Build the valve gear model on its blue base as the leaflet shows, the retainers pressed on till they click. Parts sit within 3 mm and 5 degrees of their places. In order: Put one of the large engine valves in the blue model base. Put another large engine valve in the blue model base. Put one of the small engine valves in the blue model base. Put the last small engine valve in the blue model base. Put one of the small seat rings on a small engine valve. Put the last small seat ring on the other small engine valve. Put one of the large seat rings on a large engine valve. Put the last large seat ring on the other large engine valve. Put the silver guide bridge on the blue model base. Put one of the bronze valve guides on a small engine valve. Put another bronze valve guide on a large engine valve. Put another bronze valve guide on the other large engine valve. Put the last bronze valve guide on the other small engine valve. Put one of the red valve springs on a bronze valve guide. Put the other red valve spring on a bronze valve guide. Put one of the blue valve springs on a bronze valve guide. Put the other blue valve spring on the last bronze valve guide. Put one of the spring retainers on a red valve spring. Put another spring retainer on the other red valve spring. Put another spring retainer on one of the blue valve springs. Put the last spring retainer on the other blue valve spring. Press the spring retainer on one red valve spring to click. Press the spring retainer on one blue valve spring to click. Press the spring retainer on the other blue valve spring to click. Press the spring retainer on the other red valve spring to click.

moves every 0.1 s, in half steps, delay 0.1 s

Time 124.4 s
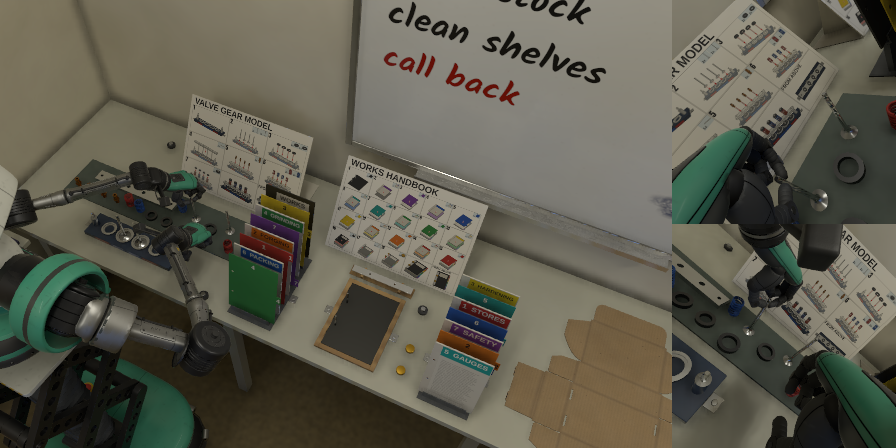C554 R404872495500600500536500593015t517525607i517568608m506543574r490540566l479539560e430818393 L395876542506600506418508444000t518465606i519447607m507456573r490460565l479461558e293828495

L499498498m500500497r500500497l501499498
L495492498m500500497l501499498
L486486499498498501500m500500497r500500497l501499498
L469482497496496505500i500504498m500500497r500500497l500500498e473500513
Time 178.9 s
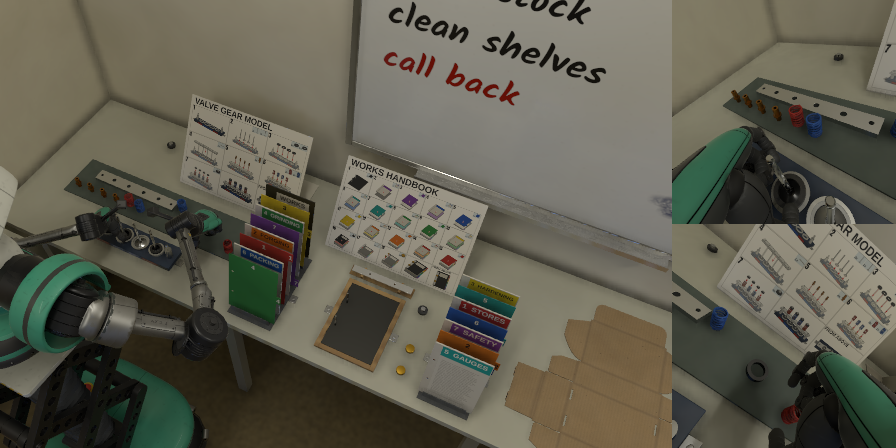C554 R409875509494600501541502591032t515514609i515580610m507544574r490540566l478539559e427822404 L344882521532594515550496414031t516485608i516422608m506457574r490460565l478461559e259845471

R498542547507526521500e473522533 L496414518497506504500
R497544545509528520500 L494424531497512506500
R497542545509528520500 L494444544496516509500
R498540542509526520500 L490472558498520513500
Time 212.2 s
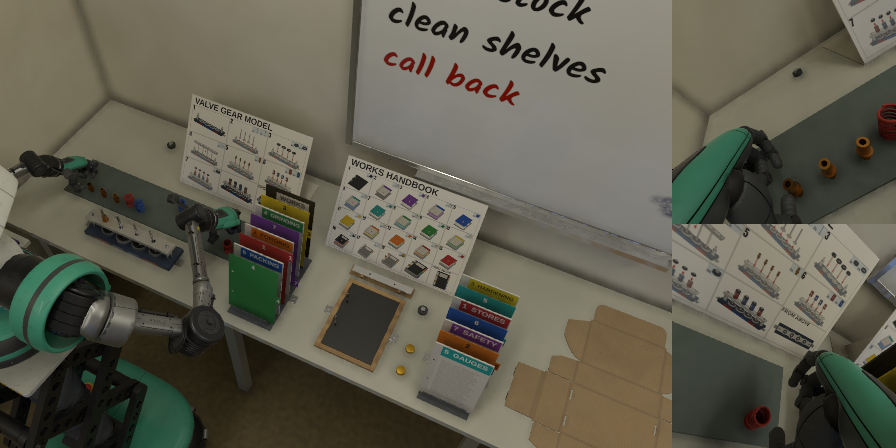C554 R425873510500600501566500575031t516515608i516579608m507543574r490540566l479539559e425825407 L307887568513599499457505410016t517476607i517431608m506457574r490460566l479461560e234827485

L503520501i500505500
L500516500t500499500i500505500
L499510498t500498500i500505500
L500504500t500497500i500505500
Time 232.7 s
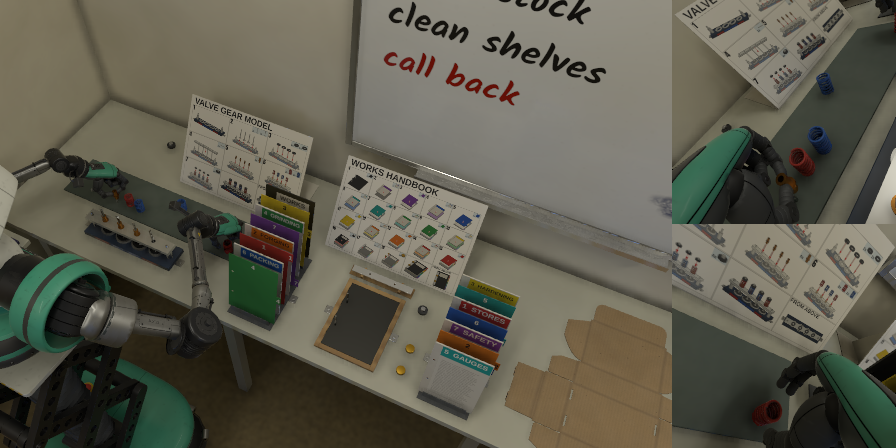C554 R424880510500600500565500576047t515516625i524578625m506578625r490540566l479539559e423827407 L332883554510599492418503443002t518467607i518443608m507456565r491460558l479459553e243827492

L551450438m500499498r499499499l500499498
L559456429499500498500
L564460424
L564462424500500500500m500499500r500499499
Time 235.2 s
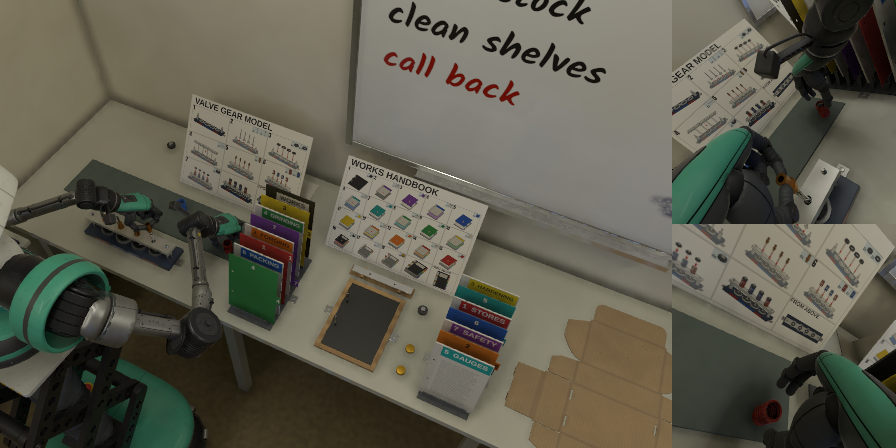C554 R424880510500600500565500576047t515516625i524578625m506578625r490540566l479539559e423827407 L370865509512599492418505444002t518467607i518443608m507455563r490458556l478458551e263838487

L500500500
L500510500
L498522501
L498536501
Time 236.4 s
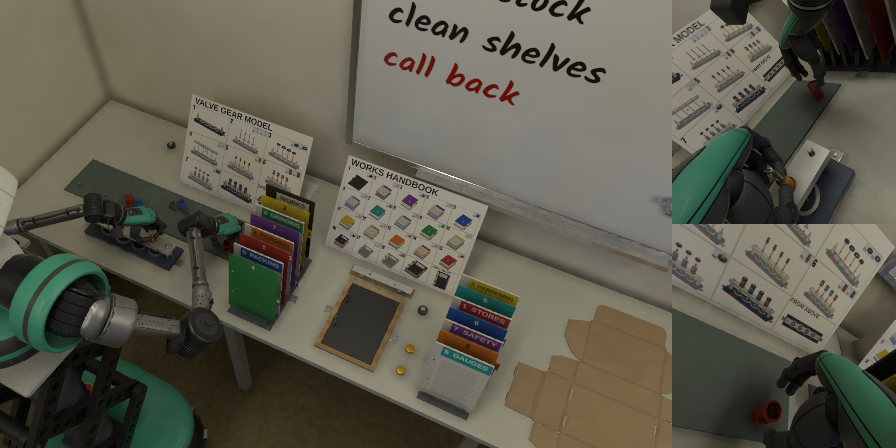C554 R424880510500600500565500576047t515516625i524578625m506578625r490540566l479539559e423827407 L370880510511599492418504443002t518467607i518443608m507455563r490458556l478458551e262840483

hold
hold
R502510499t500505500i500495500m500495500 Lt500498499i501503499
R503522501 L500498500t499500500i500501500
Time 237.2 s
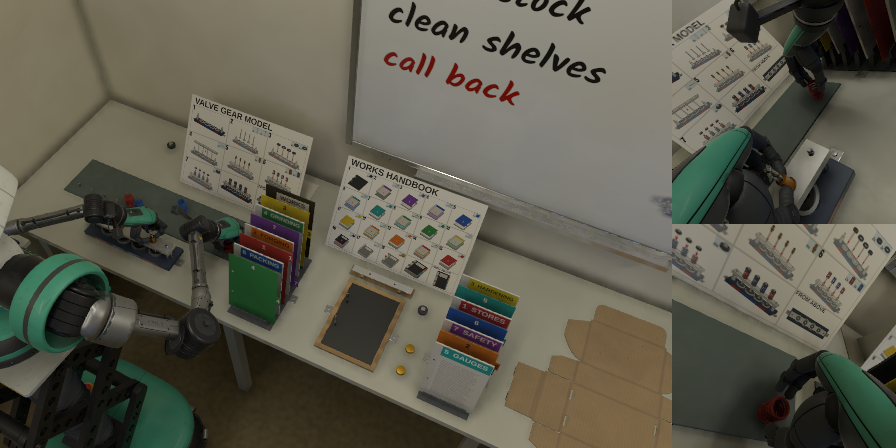C554 R425886510500600500565501576034t515522625i524571625m506571625r490540566l479539559e422828407 L370880510511599492418504443005t518468607i518442608m507455563r490458556l478458551e262841483

Rt500505500i500495500m500495500 L492458514500498500500t500508501i499490500m500501504r500501504l500501503
Rt500505500i500495500m500495500 L485444522501496502500t499506500i499491499m500501506
Rt500505500i500495500m500495500 L476438536502494504500t499502498r500503505l501502506
Rt500505500i500495500m500495500 L467442548503492505500t500499499m499500506r500501505l500501504
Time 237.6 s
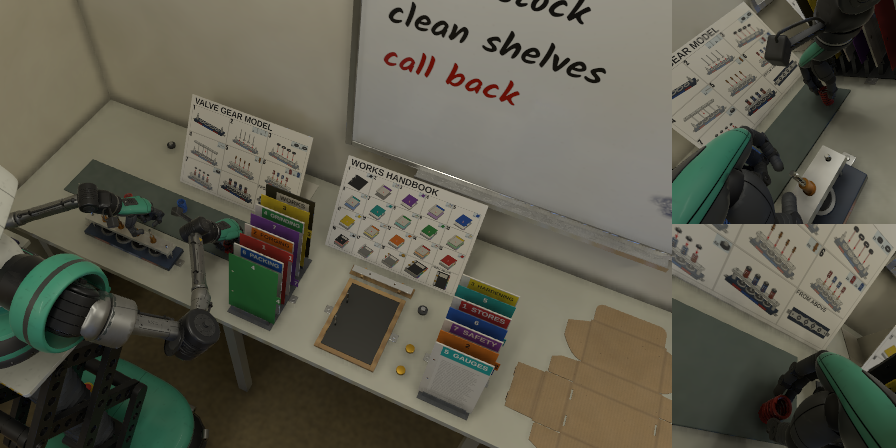C554 R425886510500600500565500576023t515527625i524565625m506565626r490540566l479539559e421828407 L367870514510599493419504441016t517476608i517433608m507456567r490459560l478459553e261839485

Rt500500499i500497500m500499500 L460462560503490505500m499500505r500500504l500500503e480476527
Rt500505498m500498498 L454484571505488504500m500501505r500499503l500500502e476476522
Rt501510497i499497499m500496498r500500497l500500498 L448506581504486507500r500500502
Rt501511497l501500497 L446520584504486507500r500500502
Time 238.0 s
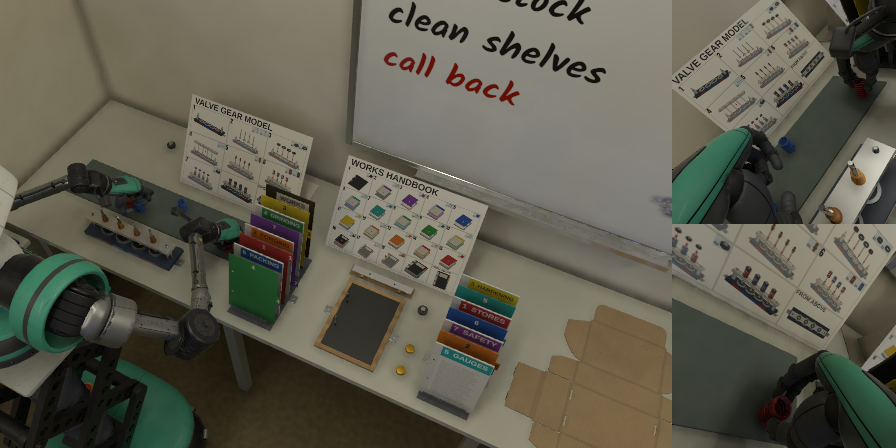C554 R425886510500600500565500576021t515527624i524563626m506564625r490540566l479539559e421828407 L358864528507600496424503435015t517474607i517432607m506457573r490460564l478460558e257834490

Rt501510498 L444528585504486507500l500500501
Ri499496498r500500497l501501497 L446528582504486507500
Rm500495498 L452524571504488507500
Rr500500497l500500498 L462520560503490505500
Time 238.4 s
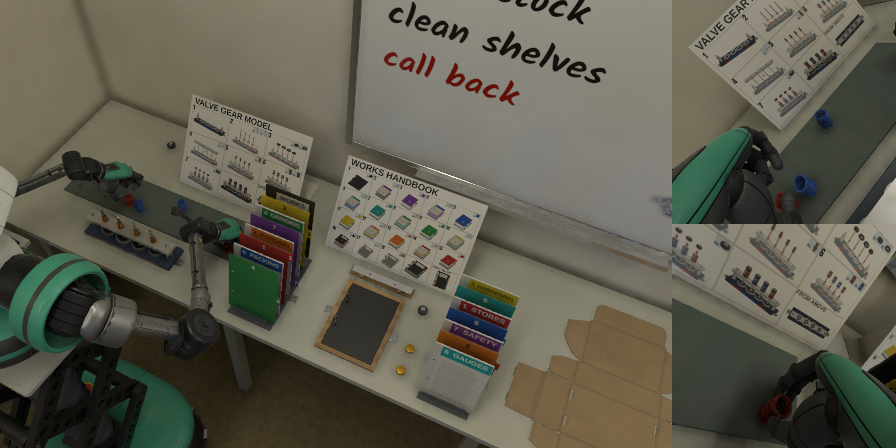C554 R425886510500600500565500576020t515529624i524564625m506564626r491540562l479540556e421828407 L346870546502600499431501427015t517474607i517432607m507457574r490460566l478460559e253831492

Rr499500497l500500498 L473514542502492504500l501501501
L482508526
Rr500501497l500501498 L491502512503498501500
hold
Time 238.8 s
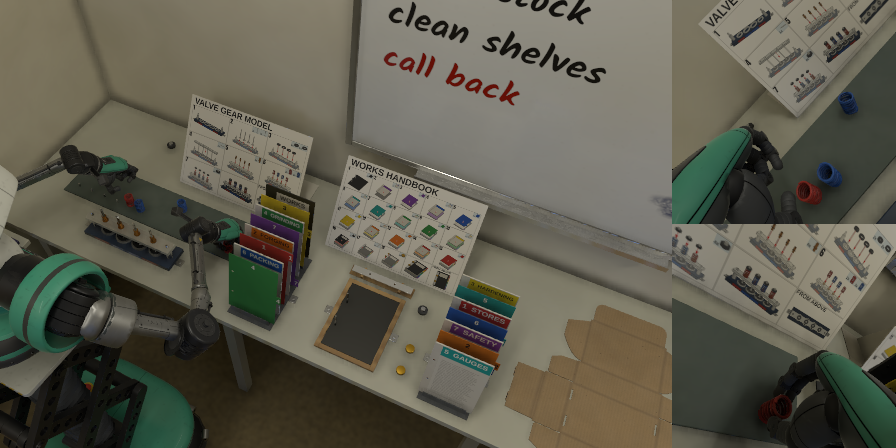C554 R425886510500600500565500576020t515529624i523564625m507564625r490540559l479540553e421828407 L341873554500600500434500424015t517474607i517432607m507457574r490460566l479461560e252830494

hold
Rr499501499l500501499
hold
Lt500502504i500497506m499500504
Rr500501499l500501499 Lt500512513i500485515m499498520
Lt500526517i504471517m498478542
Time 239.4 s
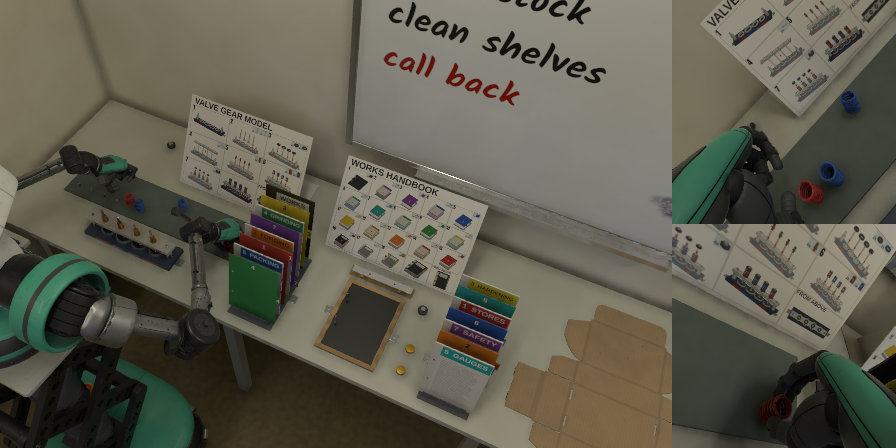C554 R425886510500600500565500576020t515529624i523564625m507564625r490542557l478541552e421828407 L341873554500600501435500424015t517475608i517431609m506457575r490460566l479461560e251830494

Lt500531513i506469510m500445546
Lt500527504i505481503m501446530
Lt498514499i504494500m502459510
Lt498506498i502497499m501481499
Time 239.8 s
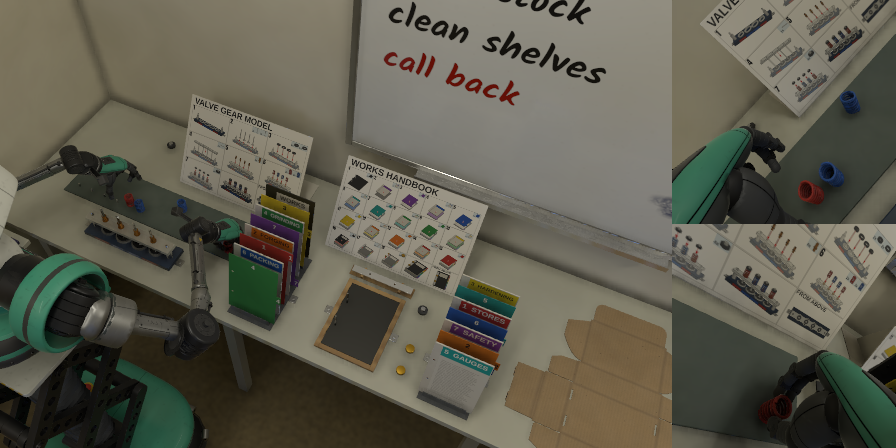C554 R425886510500600500565500576020t515529624i523564625m507564625r490542556l478542551e421828407 L341873554500600501435500424086t517506625i522397625m505413626r490460566l479461560e251830494

Lm500491499
hold
R497496499 L500504500t499491501i500507501m500506500
R493486499 L500512500t499485501i500513501m500512500
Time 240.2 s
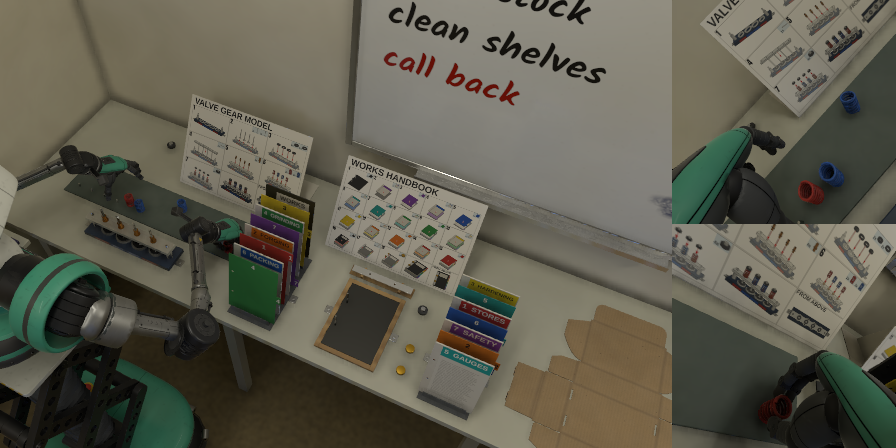C554 R425886510500600500565500576020t515529624i523564625m507564625r490542556l478542551e421828407 L341873554500600501435500424096t516512623i524394624m506394625r490460566l479461560e251830494

R481472499500496500500 L500518500t500483501i500514501m500512500
R467456498500490500500 L502524499t500486500i500511500m500512500
R450444496500484500500 L502526499499500503500t500486500i500511500m500512500
R432434496500480500500e512488505 L500522500t500493500i500511500m500512500
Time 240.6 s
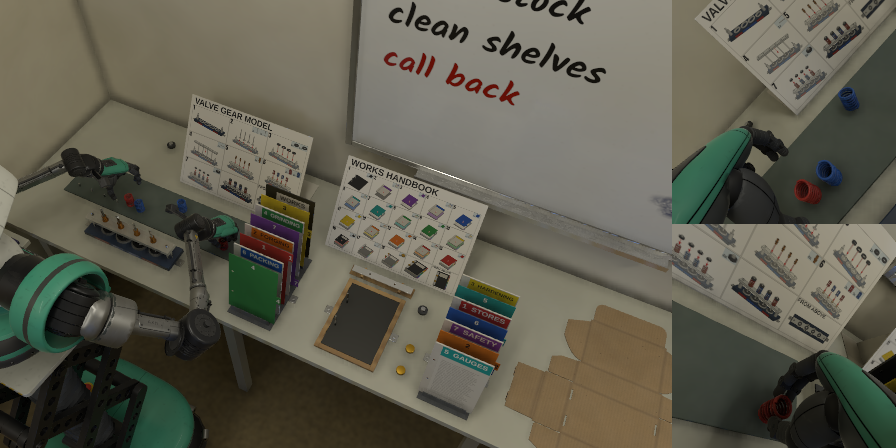C554 R421881510500600500563500578020t515529624i523564625m507564625r490542556l478542551e422827406 L341876554500600501435500424071t515495624i524409626m506407625r490460566l479461560e252831493

R421430497500478500500 L500514500t500493500i500509500m500511500
R418430497498478501500 Lt500495500i500500499m500501500r500500499l500500499
R416430496498478501500 L500502500t500500501i500501500m500501500r499500500l500499500
R415430494500476500500 Lt500501500i500502500m500501500r499500500l500499500
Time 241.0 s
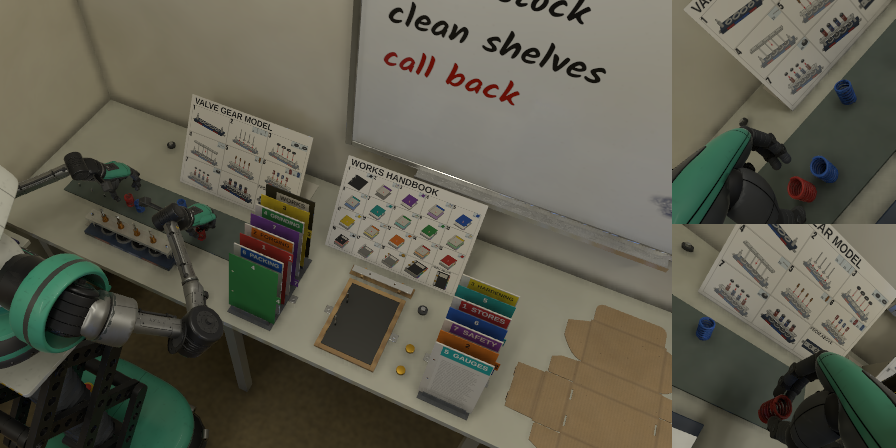C554 R405867509500600501550500587020t515529624i523564625m507564625r490542556l478542551e424826408 L341880554498600500435499424050t515485624i524420625m506420625r490460566l479461560e253832492

R415432494500476500500 Lt500497500i500505500m500505500r500500499l500500499
R416432496500476500500 Lt500499500i500502500m500503500r501500500l500501500
R418442497498476501500 Lt500495500i500502500
R423460496498478501500e487496539 Lt500501500i500499500r500500501
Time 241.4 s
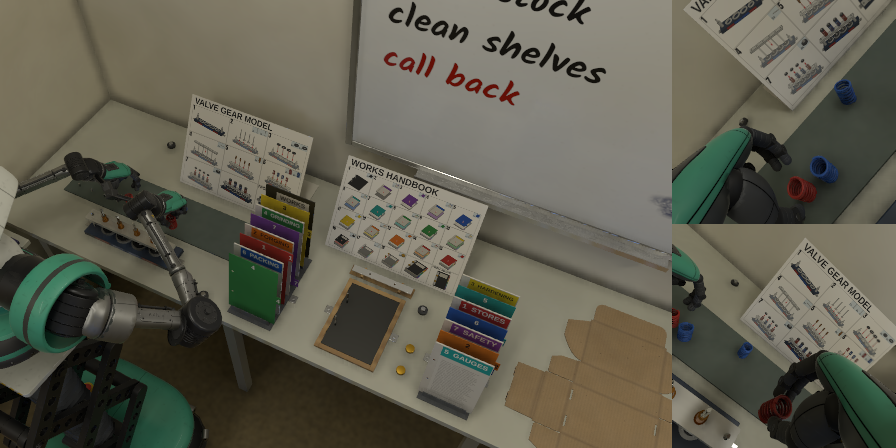C554 R386852509500600501534499594020t515529624i523564625m507564625r490542556l478542551e422825415 L341880554498600500435499424046t515483624i524423625m506422625r490460565l478461559e253832492

R435492497500482500500
R453528498500488500500 Li500499500
R471558497498492501500
R486572499500496500500
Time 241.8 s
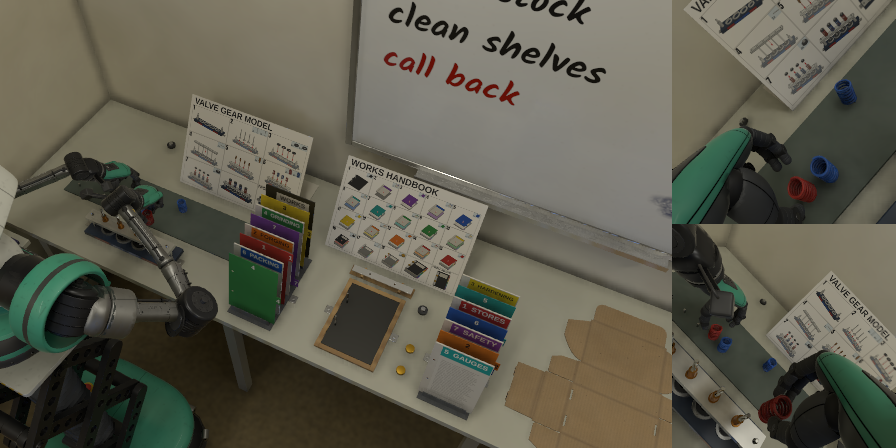C554 R373850508500600500521500598020t515529624i523564625m507564625r490542556l478542551e419826420 L341880554498600500435499424047t515484624i524422625m506422625r490460566l478461559e253832492

R495568498
R499548498
R500526500
R500512500
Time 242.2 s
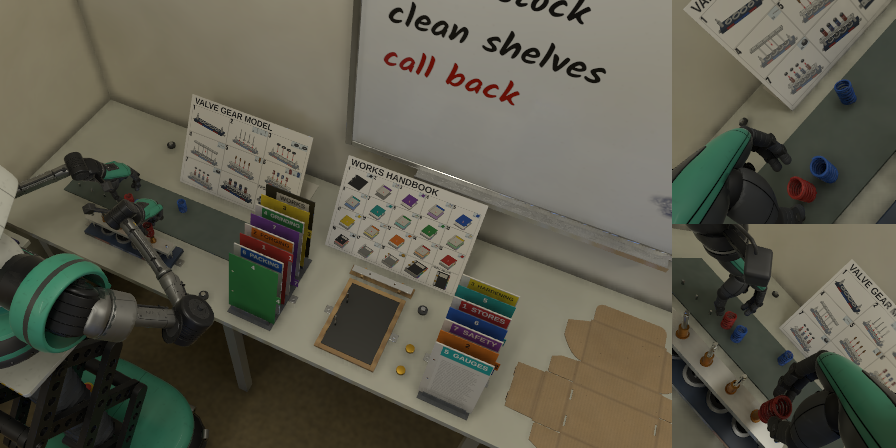C554 R371863508501600500519500598020t515529624i523564625m507564625r490542556l478542551e417830416 L341880554498600500435499424047t515484624i524422625m506422625r490460566l478461559e253832492

hold
hold
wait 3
R502498499
hold
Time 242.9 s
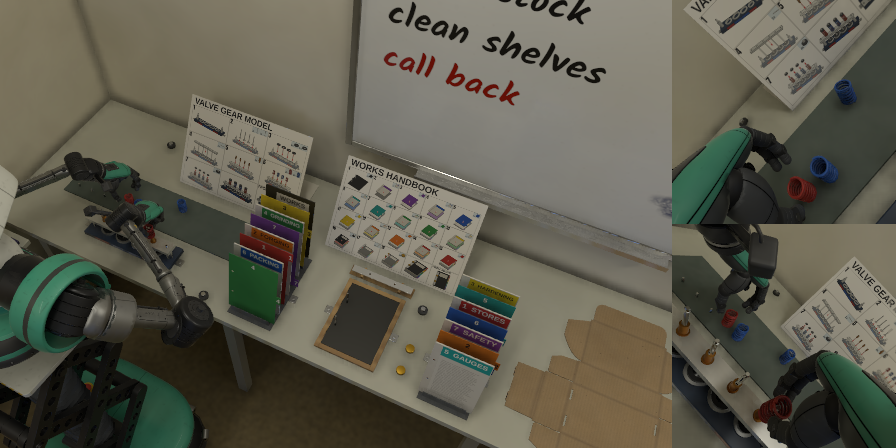C554 R371865508500600500519500598020t515529624i523564625m507564625r490542556l478542551e416830416 L341880554498600500435499424047t515484624i524422625m506422625r490460566l478461559e253832492

R500498500
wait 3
R500500500
R501502502500498500500
R499506503
R500508500
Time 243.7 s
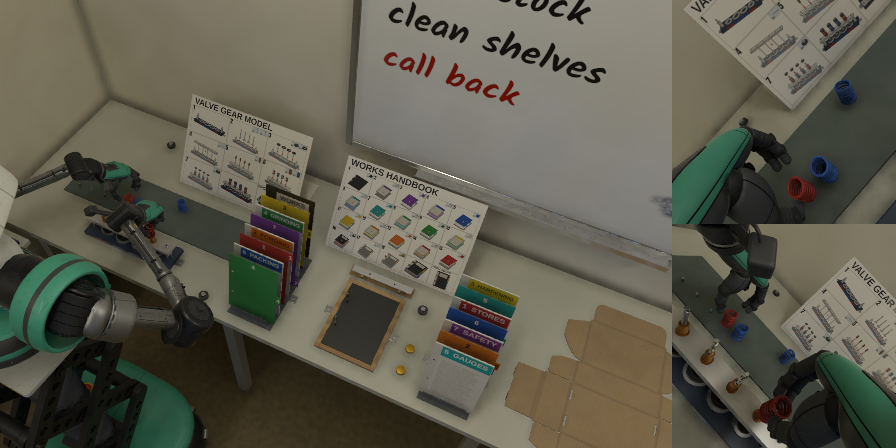C554 R371865508500600500519500598020t515529624i523564625m507564625r490542556l478542551e416830416 L341880554498600500435499424047t515484624i524422625m506422625r490460566l478461559e253832492

R499510498
R500510500
R500510500
R500512500
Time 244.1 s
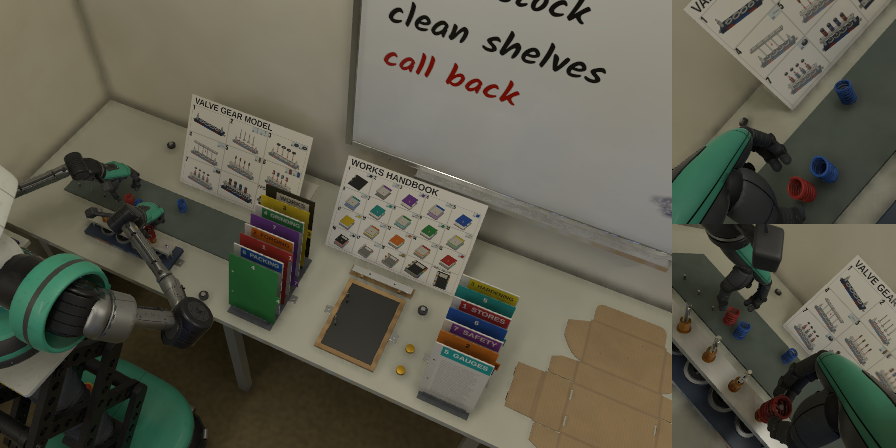C554 R371867508501600500519500598020t515529624i523564625m507564625r490542556l478542551e416831415 L341880554498600500435499424047t515484624i524422625m506422625r490460566l478461559e253832492

R500512500
R500510500
R499510498
R499510498
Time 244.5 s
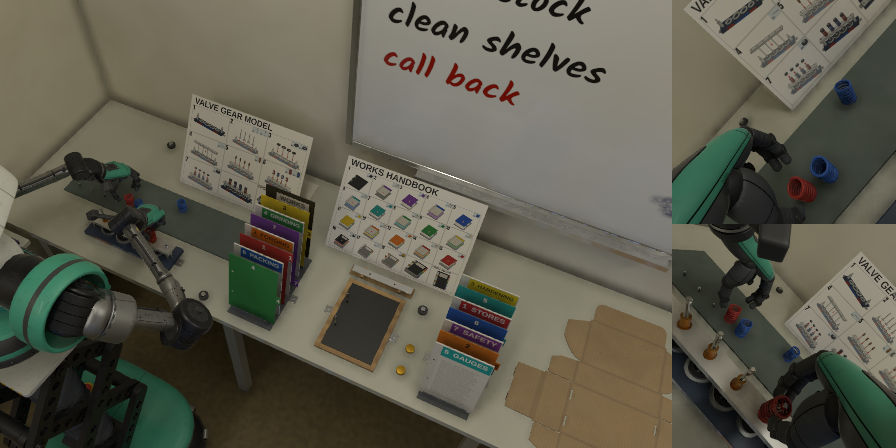C554 R371870508500600500518500598020t515529624i523564625m507564625r490542556l478542551e416831415 L341880554498600500435499424047t515484624i524422625m506422625r490460566l478461559e253832492

R500510500t500508498i500497499m499495498r500501500
R500508500
R500504500
hold
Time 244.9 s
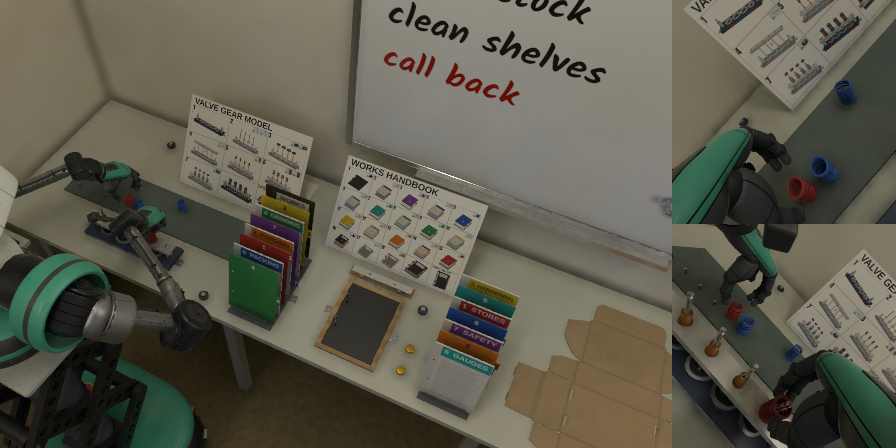C554 R371872508500600500519500598020t515529624i524564625m506563625r490543556l478542551e415832414 L341880554498600500435499424047t515484624i524422625m506422625r490460566l478461559e253832492

hold
Rt500507499i500497500m500496499 L498510501t500498500i500502500m500502500
Rt500503500i500499500m500499500 L498522501502500499500t500495500i500505500m500505500
R500498500t500499500i500501500m500501500 L499526498
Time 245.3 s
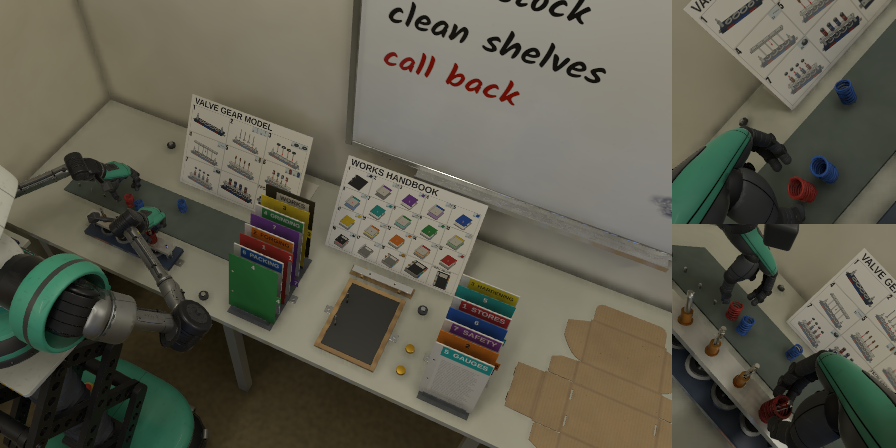C554 R371872508500600500519500598020t515529624i524564625m506563625r490543556l478542551e415832414 L341881554498600500435499424047t515484624i524422625m506423625r490460566l478461559e253832492

R500494500m500501500 L499524498t500495500i500505500m500505500
R500484500t500498500i500502500m500502500 L500516500t500496500i500505500m500505500
R503468501t500498500i500503500m500502500e509488509 L501508502t500496500i500505500m500505500
R506444506500498500500t500495500i500505500m500506500r500499501l500499501e514482517 Lt500496500i500505500m500505500
